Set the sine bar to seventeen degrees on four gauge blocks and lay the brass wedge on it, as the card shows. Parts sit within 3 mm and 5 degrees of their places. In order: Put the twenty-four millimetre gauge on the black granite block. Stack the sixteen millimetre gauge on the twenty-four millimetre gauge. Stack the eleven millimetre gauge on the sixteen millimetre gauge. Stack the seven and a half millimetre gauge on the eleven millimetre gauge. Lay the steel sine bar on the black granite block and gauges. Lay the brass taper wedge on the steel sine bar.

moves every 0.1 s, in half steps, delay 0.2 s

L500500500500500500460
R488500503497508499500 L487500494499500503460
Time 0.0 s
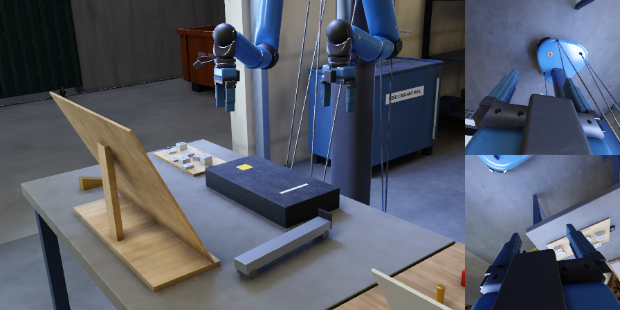C519 R489596651495599490533492406094e527565723 L578596634500600500444500583094e630557691

R469502508495524498500 L464502485498500505460
R446504515495540498500 L437504472494500507460
R427506523492554497500 L415508461491500510462
R415504526490562496500 L402508455491500515500
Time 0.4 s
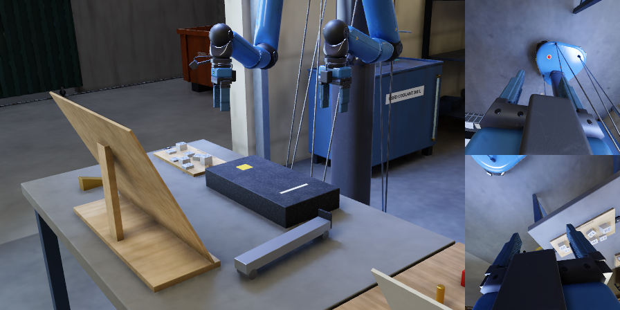C519 R483597653494599488516489402094e525565724 L570597631497600498444500583057e628560684

R414504528490564496500 L398506455491500515500
R413504531488564496500 L398506455491500515500
R415504535488564496500 L398506455491500515500
R414504539488566496500 L398506455491498515500
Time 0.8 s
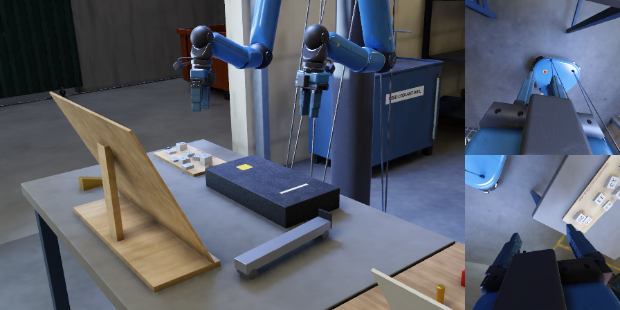C519 R464598659491598483468481407094e520565726 L548599621487599491444500583033e617566670

R416504543488566496500 L400506454489498515500
R418504548488564496500 L400508454489500515500
R420502552488564496500 L400508454491500515500
R420502558485564495500 L400506454491500515500
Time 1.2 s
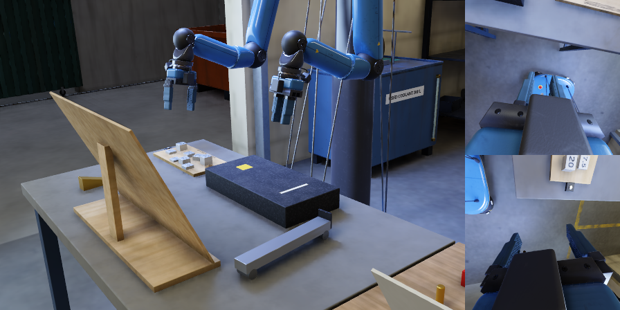C519 R445599669485597480427475436094e515564728 L525601611477596483443500582033e604569660

R422502564485564495500 L400504454489500515500
R426502567485564495500 L400506454489500515500
R429502570486564497500 L400506454491500515500
R431500575484564498500 L400506454491500515500
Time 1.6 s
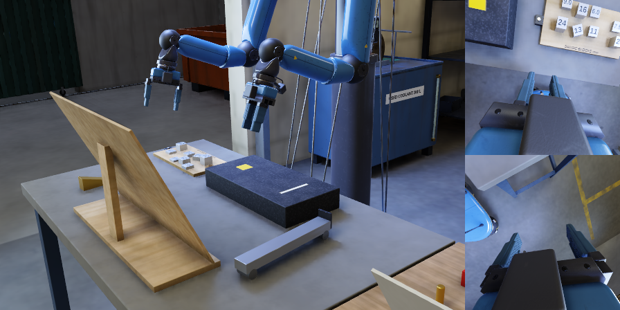C519 R428600683479595477405474482094e510563732 L502602601467591477443500582033e590568652

R434500581483562496500 L401506454489500515500
R438502586483562496500 L414512459490498513500
R441502589481564497500 L433524469493498509500
R445500593480564499500 L462528481494500507500
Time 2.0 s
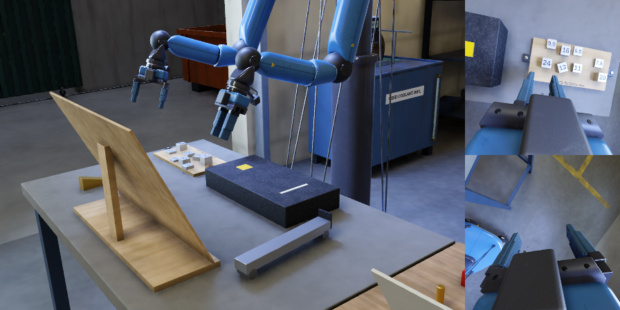C519 R413600700470593478408478532094e505562736 L481604592458586471443500582033e576565645

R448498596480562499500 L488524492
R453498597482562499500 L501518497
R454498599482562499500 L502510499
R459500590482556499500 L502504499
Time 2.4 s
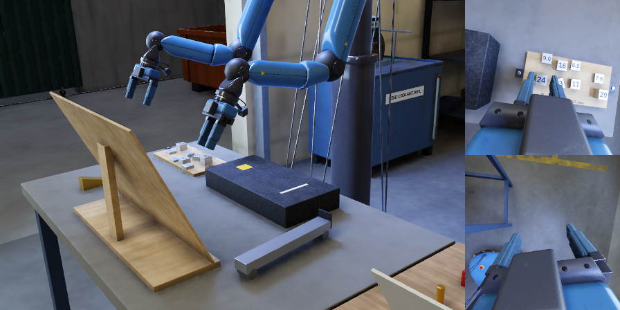C519 R402600722462590481434488574094e502562742 L475609590456584469443500582033e573564644

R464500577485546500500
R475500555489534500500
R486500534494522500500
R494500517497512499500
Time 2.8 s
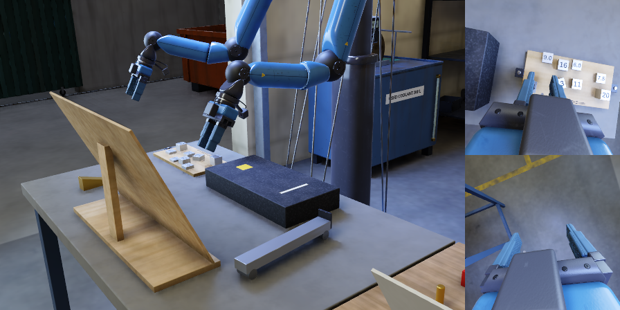C519 R394600739456588485464498593094e499560747 L475610590456584469443500582033e573564644

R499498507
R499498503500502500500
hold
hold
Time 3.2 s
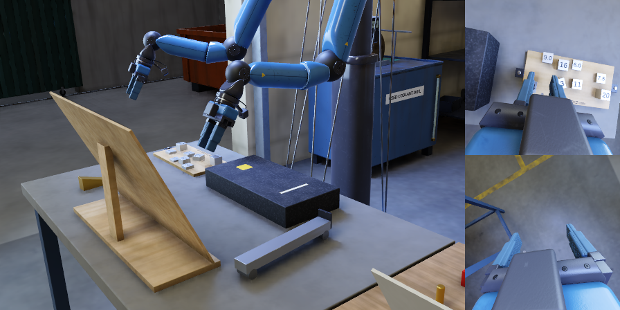C519 R393600741456588486469500595094e498560748 L476610590456584469443500582033e573564644

hold
hold
L518500497
L535498495500502500500
L535498495
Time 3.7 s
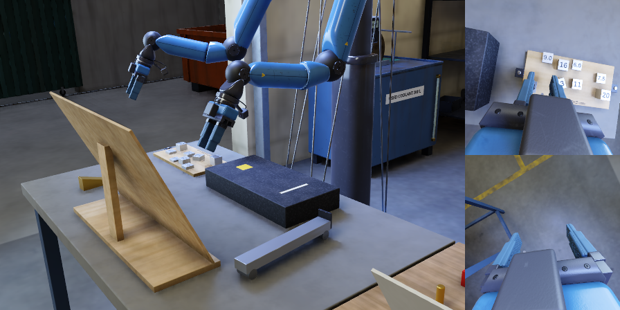C519 R393601741455588486470500595094e498560748 L477610589456584469443500582033e574565644

R503498501 L524498495
L512500497502500499500
L504500498
L502500499500500500500
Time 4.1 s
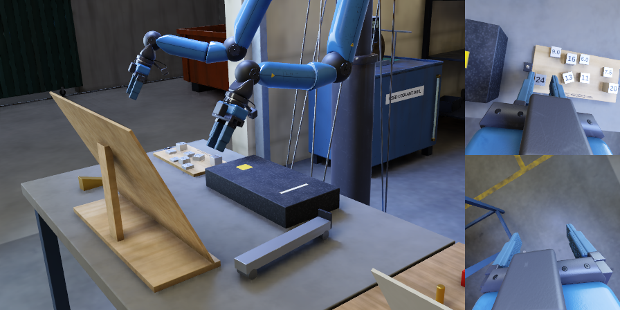C519 R393600741455588486470500595094e498560748 L482610588455584470443500582033e578566645

hold
hold
hold
hold
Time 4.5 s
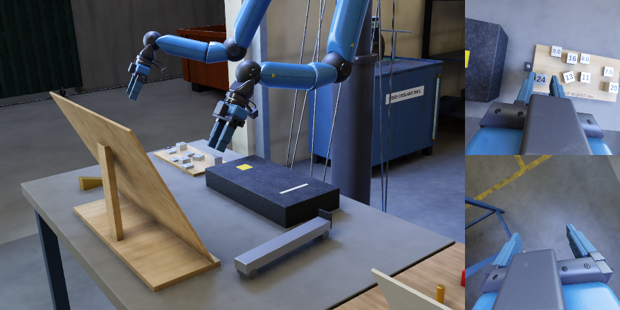C519 R393600741455588486470500595094e498560748 L483610588455584470443500582033e578566646

L497512497
L493526494
L493530494
L494528496
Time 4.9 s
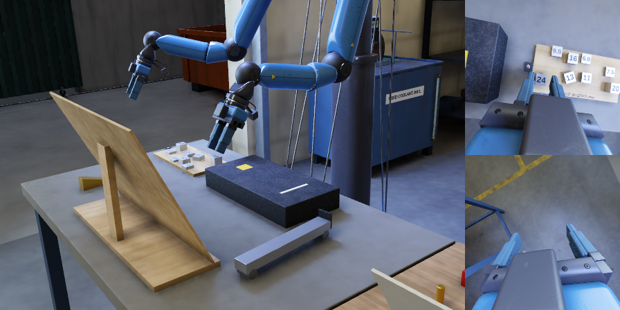C519 R393600741455588486470500595094e498560748 L482613588455584470443500582033e578566645

L497522497
L500514500
L502506499
hold
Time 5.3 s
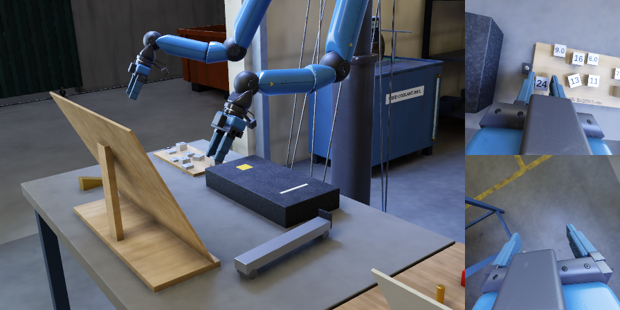C519 R393600741455588486470500595094e498560748 L481618587455584470443500582033e577565645

L500500500
hold
L500500500500500500467
hold
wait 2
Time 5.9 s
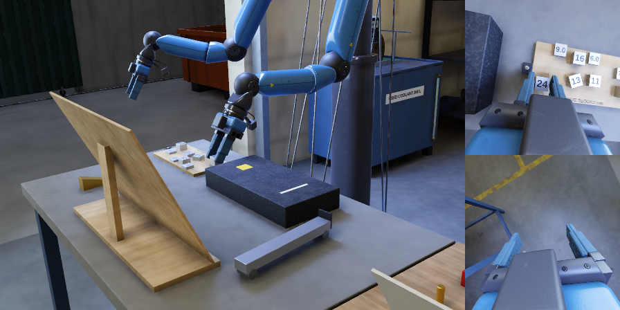C519 R393600741455588486470500595094e498560748 L481618587455584470443500582031e577565645

L500496500
L500478500
L502456499
L508440488
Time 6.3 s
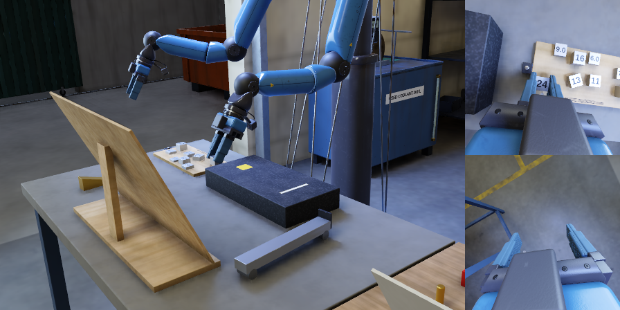C519 R393600741455588486470500595094e498560748 L481618587455584470443500582025e577565645

L518434469
L531452444
L543476424
L549486413
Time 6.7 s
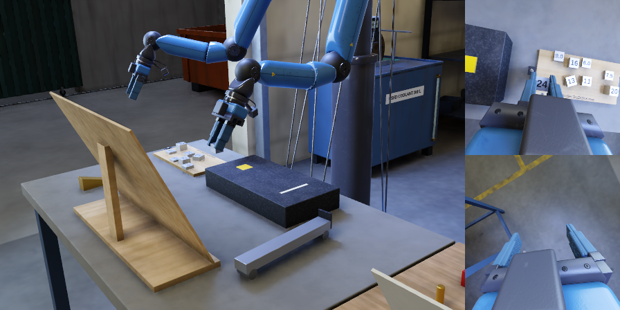C519 R393600741455588486470500595094e498560748 L484605582455584470443500582025e577565642

L549486413
L548486416497498499500
L546490421
L535504438
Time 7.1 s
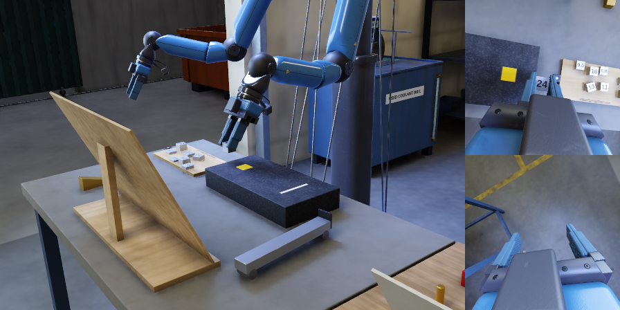C519 R393600741455588486470500595094e498560748 L494602563455584470443500582025e577564635

L525520460
L511522480
L504516494
L500510500
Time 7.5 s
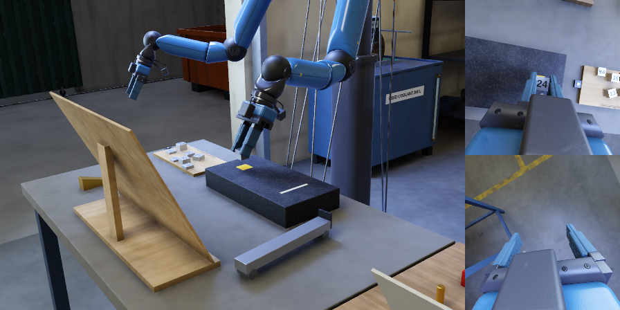C519 R393600741455588486470500595094e498560748 L501604551456584469443500582025e577562631

L501504502
hold
hold
hold
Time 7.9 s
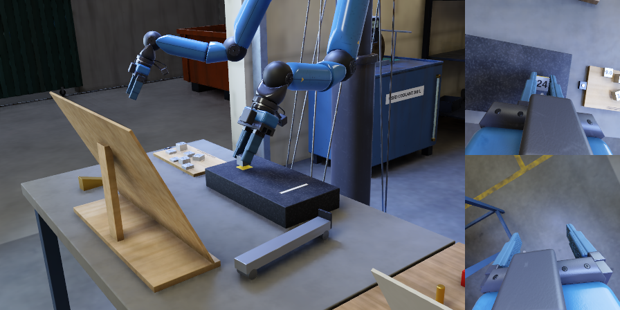C519 R393600741455588486470500595094e498560748 L501606551456584469443501582025e577562631

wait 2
L500508500
L503514501503498501500
L503510501
hold
